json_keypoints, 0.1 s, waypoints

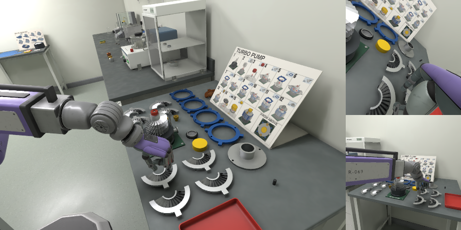R 555 -375 70, -4 -9 -99, 90 -43 0, 11, tips 15 26 122, 15 68 123, 6 36 87, -8 31 78, -19 32 71. Base. Camera 401 -760 516, 41 73 -54, 83 -54 -11
{"arm": {"points": [559.7, -363.9, 189.6, 540.4, -368.0, 70.2, 568.6, -381.5, 70.2], "thumb": [15.0, 26.0, 121.6], "index": [15.1, 68.4, 123.0], "middle": [6.2, 36.1, 86.9], "ring": [-8.2, 31.1, 78.1], "little": [-18.6, 32.0, 70.6]}, "base": [0.0, 0.0, 0.000]}

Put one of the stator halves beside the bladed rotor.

{"arm": {"points": [546.1, -388.2, 169.0, 527.2, -398.0, 49.8, 557.8, -405.5, 49.7], "thumb": [15.3, 25.5, 121.7], "index": [15.1, 69.3, 122.8], "middle": [6.6, 36.0, 85.9], "ring": [-8.2, 31.8, 77.5], "little": [-18.1, 31.9, 69.6]}, "base": [-0.1, 0.6, 0.000]}
